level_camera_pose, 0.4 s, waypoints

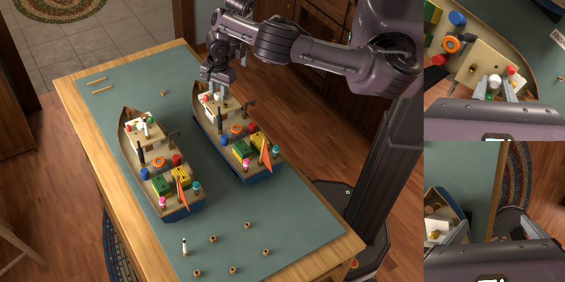R 65 1003 1242, 0 100 0, 72 0 70, 110. L 9 970 1068, 0 100 0, -86 0 52, 29. Base. Camera 1135, -1 75 66, 100 1 0
R516751560500600500572500570110 L502743517500600500414500552029 B500500500

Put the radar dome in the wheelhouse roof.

R516751560500600500571500570110 L502743517500600500414500551039
